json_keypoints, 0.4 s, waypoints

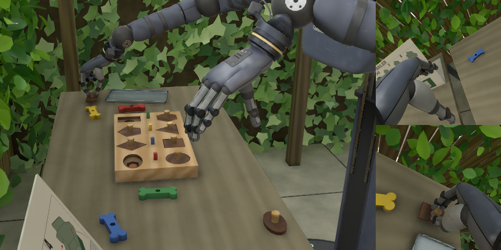R 607 -593 34, 3 -5 -100, 87 -49 5, 7, tips 15 36 124, 24 59 126, 6 59 125, -10 40 65, -21 39 59. L 581 309 271, 0 0 -100, -100 9 0, 96, tips 15 12 123, 21 -106 124, 4 -106 125, -13 -107 122, -28 -104 102. Base. Camera 933 959 594, -37 -84 -40, -92 40 1
{"right": {"points": [604.0, -587.4, 153.4, 595.2, -586.1, 33.0, 619.0, -599.6, 34.2], "thumb": [15.4, 36.3, 124.1], "index": [23.9, 58.5, 125.6], "middle": [6.1, 58.9, 125.2], "ring": [-9.7, 40.1, 64.6], "little": [-21.1, 38.8, 58.5]}, "left": {"points": [581.2, 309.3, 391.2, 523.1, 314.4, 271.3, 638.7, 304.1, 271.0], "thumb": [15.1, 12.0, 123.1], "index": [21.1, -105.7, 124.2], "middle": [4.0, -106.2, 125.3], "ring": [-12.5, -106.9, 121.6], "little": [-28.1, -104.4, 102.2]}, "base": [0.0, 0.0, 0.000]}

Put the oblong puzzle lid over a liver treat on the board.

{"right": {"points": [598.4, -561.6, 192.7, 593.1, -563.6, 72.4, 612.3, -569.1, 73.3], "thumb": [16.2, 46.5, 120.7], "index": [22.8, 52.9, 123.6], "middle": [5.8, 53.3, 122.8], "ring": [-9.7, 40.0, 60.6], "little": [-20.3, 38.8, 54.3]}, "left": {"points": [580.7, 309.6, 391.5, 522.7, 314.7, 271.6, 638.2, 304.4, 271.4]}, "base": [-0.1, 0.0, 0.000]}
